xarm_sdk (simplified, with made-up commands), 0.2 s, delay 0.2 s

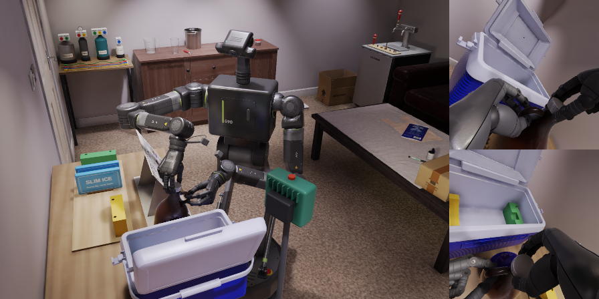R 503 -114 1021, 0 0 -100, 100 -8 0, 35, tips 14 18 125, 23 67 125, 6 68 124, -10 43 56, -22 42 51. L 475 -77 973, 64 -76 -10, -76 -65 0, 4, tips 14 -41 123, 23 -59 125, 0 -60 125, -10 -43 56, -22 -42 51. Base. Camera 1522 404 1817, -83 -27 -49, -31 95 0
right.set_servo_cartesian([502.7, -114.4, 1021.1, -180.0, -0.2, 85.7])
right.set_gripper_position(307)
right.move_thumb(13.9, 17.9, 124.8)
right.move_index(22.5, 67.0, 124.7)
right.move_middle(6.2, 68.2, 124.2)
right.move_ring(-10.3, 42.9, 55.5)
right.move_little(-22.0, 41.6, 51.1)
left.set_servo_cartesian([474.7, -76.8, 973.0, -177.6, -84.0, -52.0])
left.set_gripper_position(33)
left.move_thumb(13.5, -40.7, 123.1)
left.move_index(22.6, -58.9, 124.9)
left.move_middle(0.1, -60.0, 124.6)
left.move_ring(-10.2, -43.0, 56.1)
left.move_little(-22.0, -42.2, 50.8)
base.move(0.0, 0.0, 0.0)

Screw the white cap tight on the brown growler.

right.set_servo_cartesian([505.2, -114.9, 1021.8, -180.1, -0.5, 92.5])
right.set_gripper_position(362)
right.move_thumb(13.3, 16.4, 123.8)
right.move_index(22.5, 70.4, 124.5)
right.move_middle(6.2, 73.1, 124.1)
right.move_ring(-10.4, 43.2, 55.2)
right.move_little(-21.5, 41.6, 51.1)
left.set_servo_cartesian([470.4, -75.9, 972.9, -180.6, -83.9, -49.1])
left.set_gripper_position(0)
left.move_thumb(15.6, -63.4, 112.3)
left.move_index(20.7, -43.8, 118.6)
left.move_middle(5.1, -42.4, 114.9)
left.move_ring(-10.5, -42.4, 55.6)
left.move_little(-21.6, -42.3, 50.7)
